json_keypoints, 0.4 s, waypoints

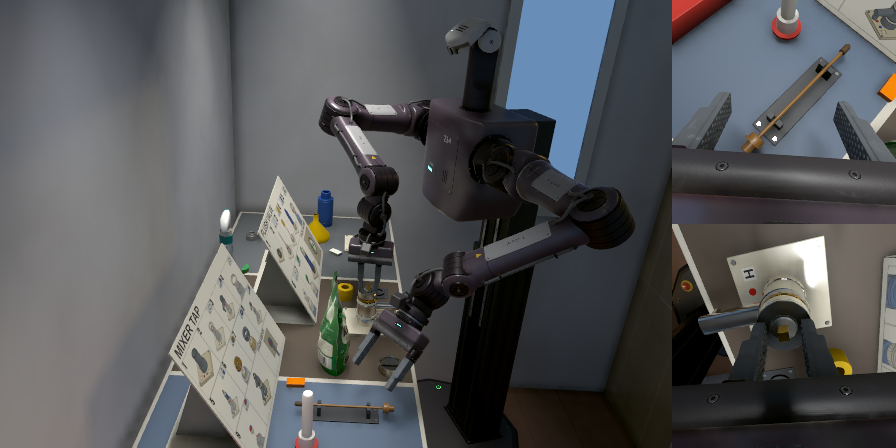R 347 99 122, 0 0 -100, 91 -41 0, 29. L 444 415 108, 66 26 -70, 37 -93 0, 90. Base. Camera 814 1282 860, -27 -87 -41, -96 28 4
{"right": {"points": [346.9, 99.5, 241.5, 324.4, 109.4, 121.5, 369.1, 89.2, 121.5]}, "left": {"points": [365.3, 383.4, 192.8, 465.0, 363.9, 108.3, 423.8, 466.4, 108.3]}, "base": [0.0, 0.0, 0.000]}

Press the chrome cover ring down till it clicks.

{"right": {"points": [346.7, 99.9, 225.7, 324.4, 110.0, 105.7, 369.1, 89.8, 105.7]}, "left": {"points": [365.5, 384.2, 193.1, 465.0, 364.0, 108.5, 424.2, 466.7, 108.3]}, "base": [-0.1, 0.2, 0.000]}
